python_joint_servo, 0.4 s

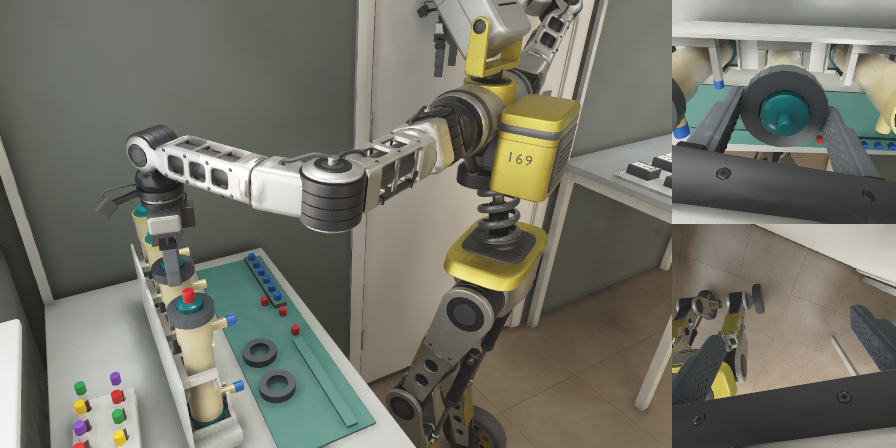R joints 9 120 25 122 -50 100 -148, 275 -319 1226, 3 -7 -100, 13 -99 7, 110. L joints 70 93 -67 85 -89 93 -135, 339 580 1032, 1 0 -100, 79 -61 0, 68. Torso joints 463. Base. Camera -291 1003 1503, 50 -72 -48, -82 -58 1
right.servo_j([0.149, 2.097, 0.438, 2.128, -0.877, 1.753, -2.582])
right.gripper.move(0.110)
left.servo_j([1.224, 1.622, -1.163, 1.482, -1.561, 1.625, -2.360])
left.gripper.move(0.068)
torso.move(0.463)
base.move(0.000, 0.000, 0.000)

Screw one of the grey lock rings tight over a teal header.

right.servo_j([0.148, 2.098, 0.439, 2.127, -0.876, 1.752, -2.581])
left.servo_j([1.202, 1.620, -1.149, 1.480, -1.560, 1.626, -2.822])
left.gripper.move(0.055)
